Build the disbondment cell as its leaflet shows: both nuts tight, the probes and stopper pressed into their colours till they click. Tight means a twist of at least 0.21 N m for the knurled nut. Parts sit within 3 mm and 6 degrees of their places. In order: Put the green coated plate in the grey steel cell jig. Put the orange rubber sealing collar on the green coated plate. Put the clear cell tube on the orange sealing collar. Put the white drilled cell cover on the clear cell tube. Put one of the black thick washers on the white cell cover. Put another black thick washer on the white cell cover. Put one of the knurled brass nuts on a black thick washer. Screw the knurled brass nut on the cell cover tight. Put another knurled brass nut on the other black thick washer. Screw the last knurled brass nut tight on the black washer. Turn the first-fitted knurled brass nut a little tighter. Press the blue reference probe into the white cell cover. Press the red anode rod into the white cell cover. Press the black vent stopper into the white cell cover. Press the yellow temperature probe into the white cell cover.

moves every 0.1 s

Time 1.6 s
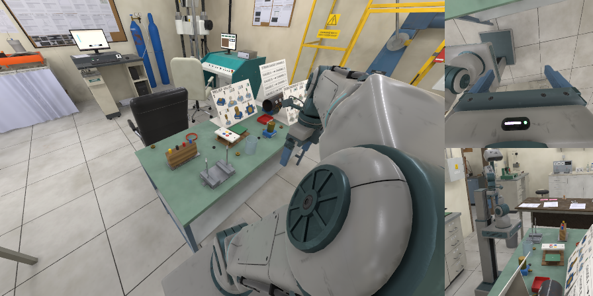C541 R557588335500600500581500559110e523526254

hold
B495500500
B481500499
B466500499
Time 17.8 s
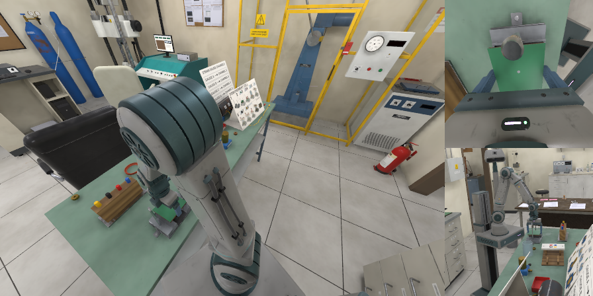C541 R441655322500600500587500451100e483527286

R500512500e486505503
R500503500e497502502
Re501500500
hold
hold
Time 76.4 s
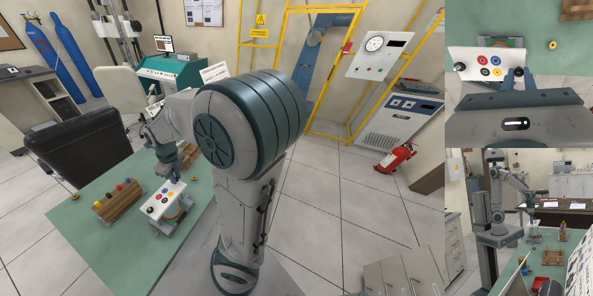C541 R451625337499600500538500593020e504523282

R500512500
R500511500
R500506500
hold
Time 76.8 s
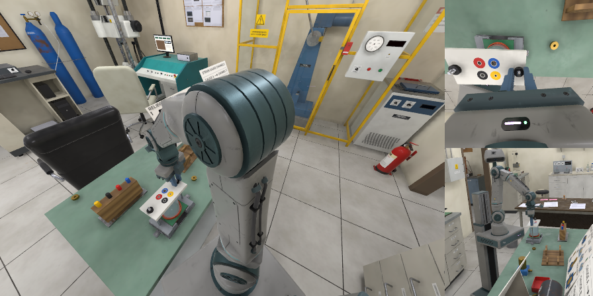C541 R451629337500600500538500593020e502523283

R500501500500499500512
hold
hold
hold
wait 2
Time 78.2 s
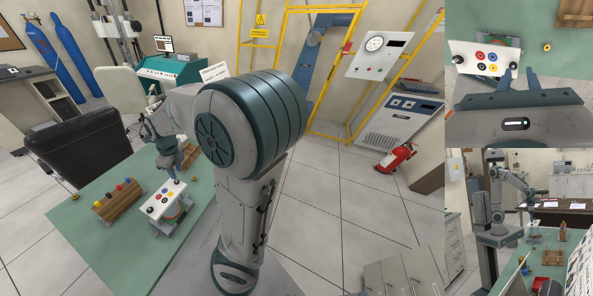C541 R452620342500600500527500596033e505523282

R506511529500486500500
R508517534500482500505
R507521536500481500500
R507524535500481499505e463509520
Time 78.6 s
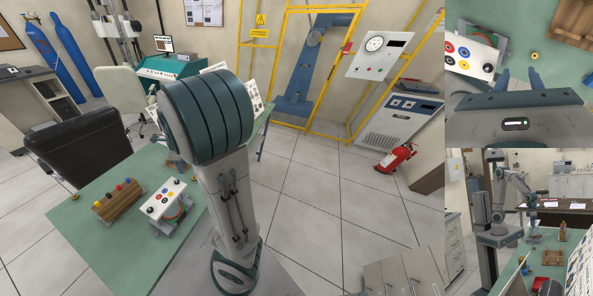C541 R454626354500600500505500600041e493525288

R507527532500481499500e465511522
R506531528500480500500e470512524
R505534523501480501500
R504537518501481500500
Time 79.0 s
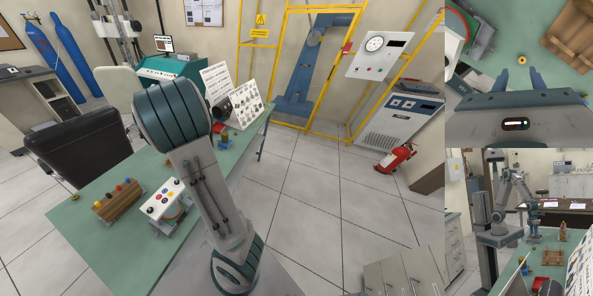C541 R457641367500600500473500596046e479530299

R502539513500481500500
R501539509500482500503
R501533505500486500500
R501525501501490500500
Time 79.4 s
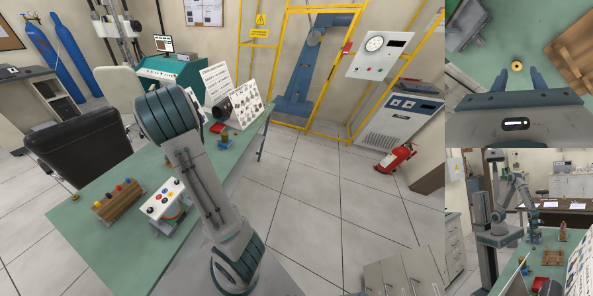C541 R457655371500600499453501588049e473536309

R500514500501495500500
hold
hold
hold
R501504499
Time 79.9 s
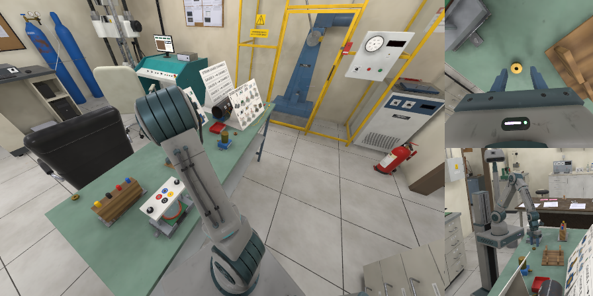C541 R457659371500600500449500586049e472537311

R503510498
R503513498
R502512498
R501512498
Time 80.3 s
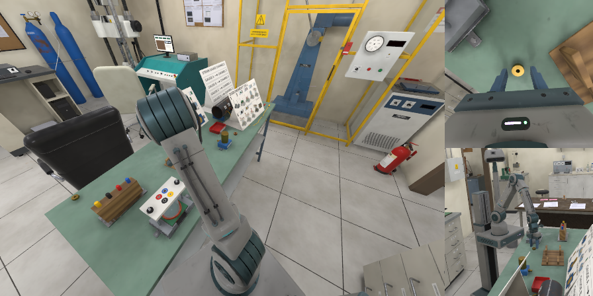C541 R458664370500600500449500586049e471539313

R501511499
R500509500e495505504
R500506500e495504502
hold
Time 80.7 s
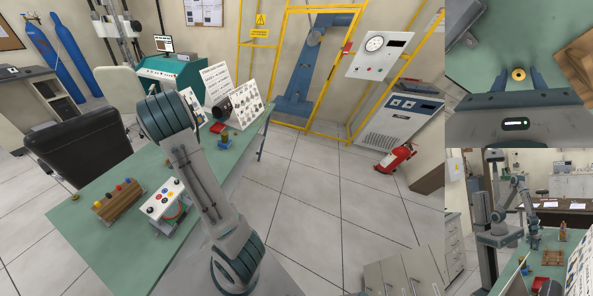C541 R458668370500600500450500586049e469540315

hold
hold
R500500500500500500460
R500500500500500500460
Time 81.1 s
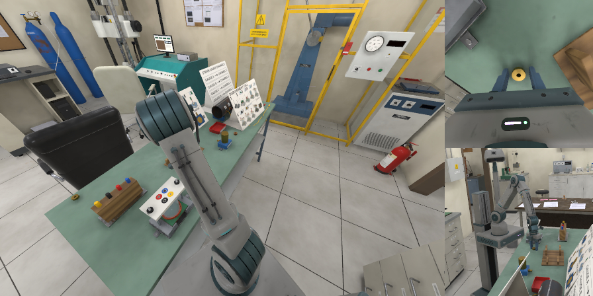C541 R458668370500600500450500586029e469541315

R500500500500500500460
R500500500500500500490
R500499500500500500490
R500499500500500500490
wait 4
R500486500500496500500
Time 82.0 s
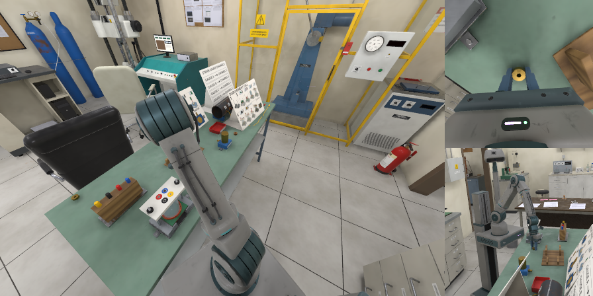C541 R458667370501600500449500586026e469540315

R500470500500491500500
R499457498500487500500
R496451495499483500500
R492449492499481500500
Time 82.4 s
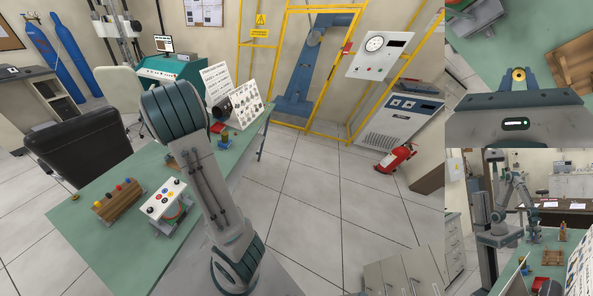C541 R457648368500600500432500573026e477533307

R489450488500481500500
R484456482500481500500
R479462476499481500500
R474469470499481500500
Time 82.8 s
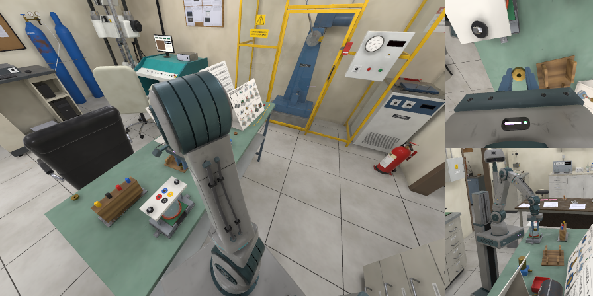C541 R451632361500600500416500554026e487527296

R471475465500481500500
R472478460500481500500
R475478458500481500500
R480478457500481500500
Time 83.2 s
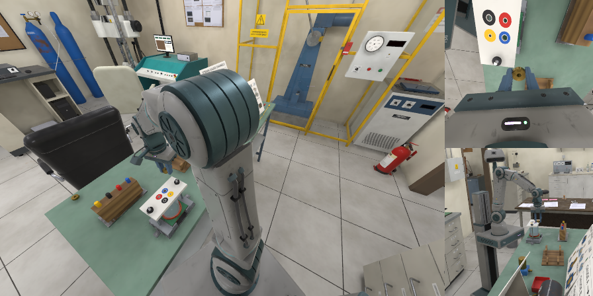C541 R439620343500600501403500525026e494524287

R485478455499481500500
R489478453499481500500
R492479453499481500500
R496481452500481500500
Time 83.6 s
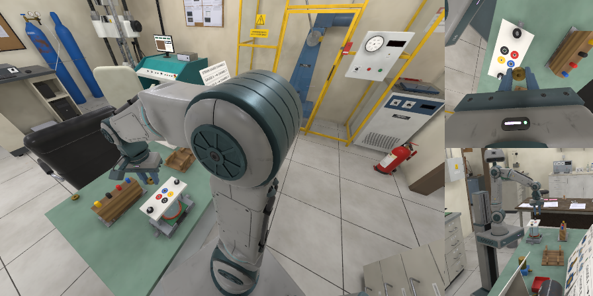C541 R435612325500600501400500500026e503523280

R498484454500482500500
R499491464499486500500
R499499477499491500500
R499505487499494499500
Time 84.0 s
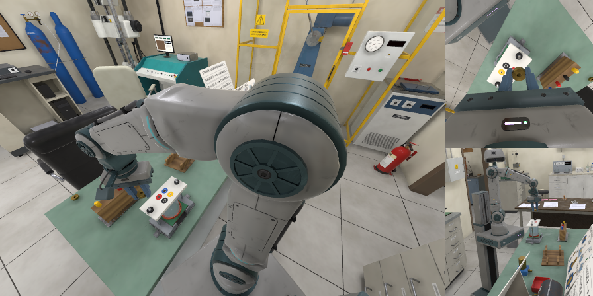C541 R434609309500600501402500478026e511522276

R500508492500496500500
R500513496500497500500
R500515498500497500500
R500511500
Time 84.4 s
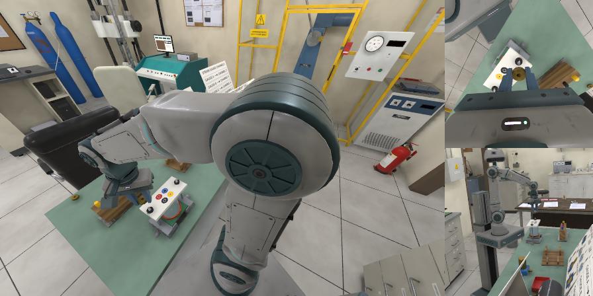C541 R434613307500600501404500474026e510522276

hold
hold
hold
R501510499
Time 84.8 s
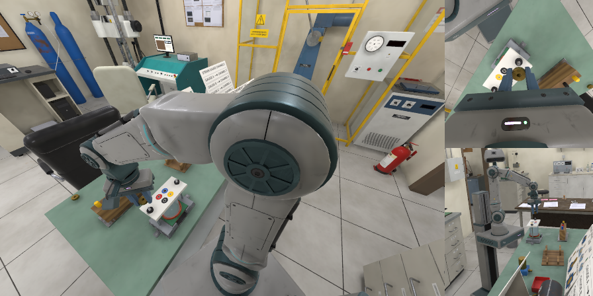C541 R434614307500600501404500473026e510522276

R501519499
R501521500
R501517500
R501512500
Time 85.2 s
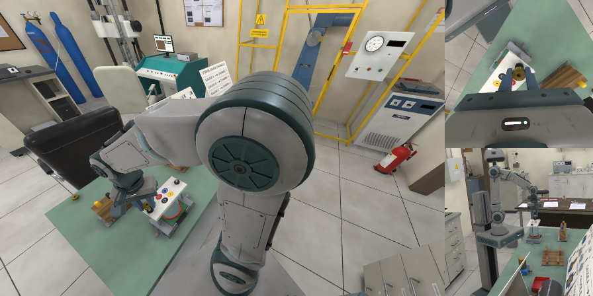C541 R435622307500600500404500473026e506522277

R500508500
R500504500
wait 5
R500502500
R500502499
R499501499
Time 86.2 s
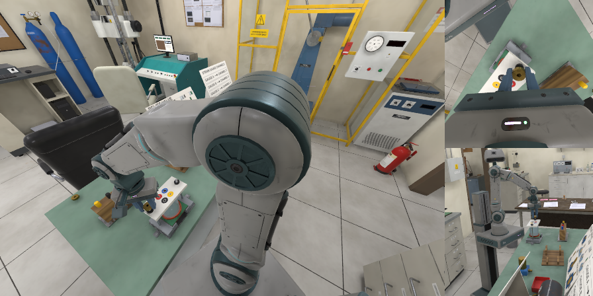C541 R435624307500600501404500473026e506522277

R499501500
R499501501
R501501500
R501501499
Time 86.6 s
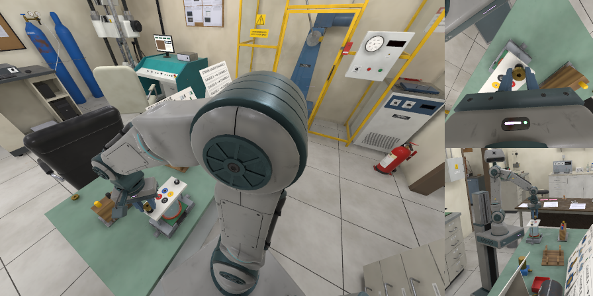C541 R435624307500600500404500473026e505522277

hold
R500502499
hold
R500502500
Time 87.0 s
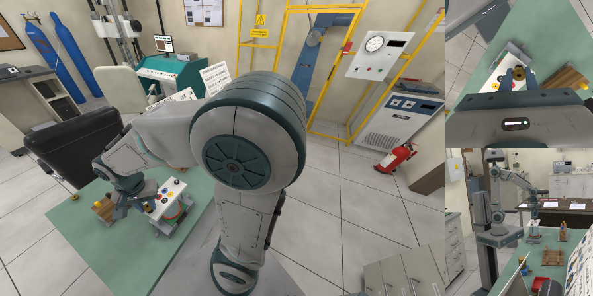C541 R434625307500600501404500473026e505523278

R501502500
R501502500
R500502500
R501502500
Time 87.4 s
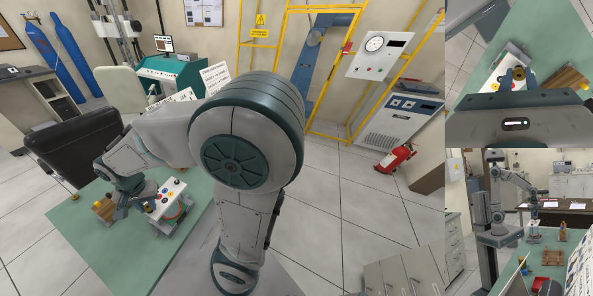C541 R434626307500600501404500473026e504523278

R501503500
R500503500
hold
hold
R500502500
hold
R500500500
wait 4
R500500500500504500500
R500500500500522500500
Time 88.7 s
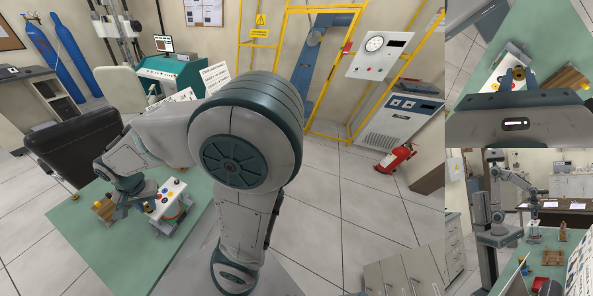C541 R434626307500600501403500475026e504523278

R500500500500542500500
R500500500500551501500
R500500501500553501500
R500500501500554501500
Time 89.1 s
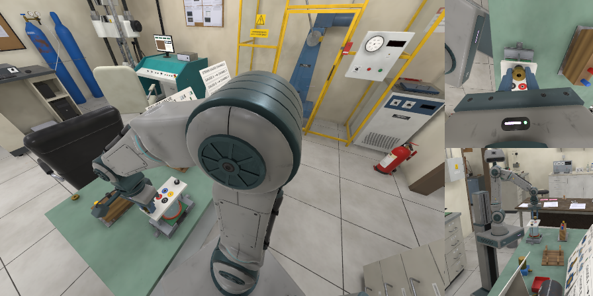C541 R434626307500600500409500542026e504523278

R501500501500554501500
R501500501501554501500
R501500501501554501500
R501500500501553501500
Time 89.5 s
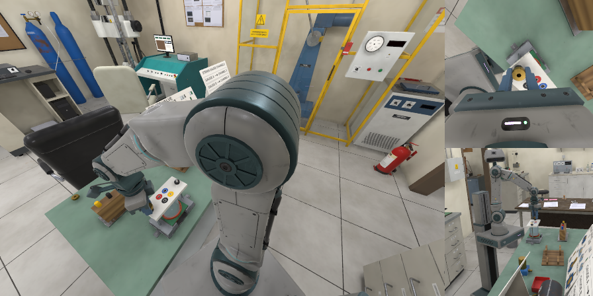C541 R434626308501600500467500594026e504523278

R501500500501553501500
R502500500501554501500
R502500500501554501500
R502500500501554501500
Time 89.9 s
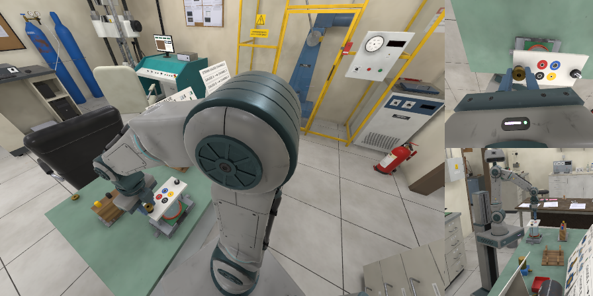C541 R434626308500600500534500594026e504523278

R502500499501554500500
R502500499501554500500
R502500499501553500500
R502500499501553500500
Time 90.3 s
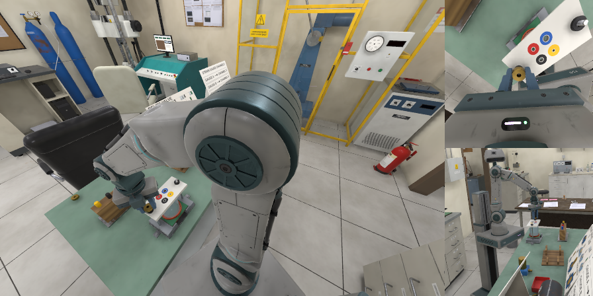C541 R434626308500600500591500541026e504523277

R502500499501554500500
R501500499501554500500
R501500498501553501500
R501500498501553501500
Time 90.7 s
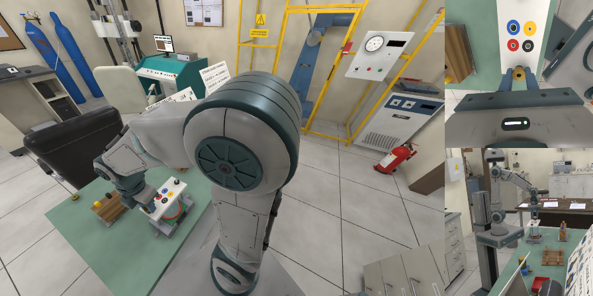C541 R434626308500600500590500456026e504523277

R501500498500554501500
R500500498500554501500
R500500498500554501500
R500500499501554501500
